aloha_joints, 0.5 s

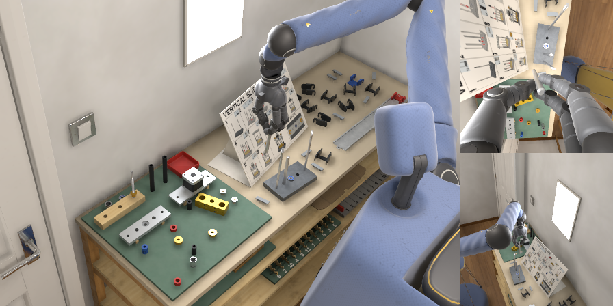R joints 139 40 -127 122 -73 33 -15, 612 -245 1135, -7 -3 -100, -100 2 7, 0, tips 0 -11 176, 15 14 179, -15 5 175. Torso joints 664. Base. Camera -219 916 2334, 47 -56 -68, -73 -69 6
[2.433, 0.706, -2.212, 2.136, -1.266, 0.568, -0.265, 0.00, 0.000, -0.011, 0.176, 0.015, 0.014, 0.179, -0.015, 0.005, 0.175, 0.664, 0.000, 0.000, 0.000]

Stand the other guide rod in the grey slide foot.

[2.524, 0.906, -2.326, 2.228, -1.356, 0.512, -0.352, 0.00, 0.000, -0.003, 0.173, 0.015, 0.002, 0.174, -0.015, 0.004, 0.175, 0.664, 0.000, 0.000, 0.000]
